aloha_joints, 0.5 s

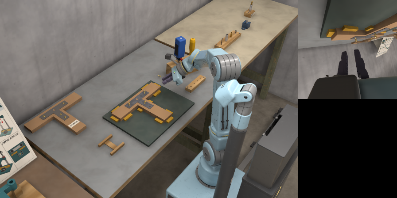R joints 30 5 -8 120 42 75 45, 457 -122 79, 59 54 -61, -66 75 2, 16. Torso joints 312. Base. Camera -302 948 1107, 47 -58 -66, -77 -63 1
[0.532, 0.092, -0.144, 2.099, 0.726, 1.304, 0.786, 0.22, 0.312, 0.000, 0.000, 0.000]

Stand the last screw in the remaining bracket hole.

[0.513, 0.110, -0.149, 2.041, 0.684, 1.247, 0.900, 0.22, 0.312, 0.000, -0.002, 0.000]
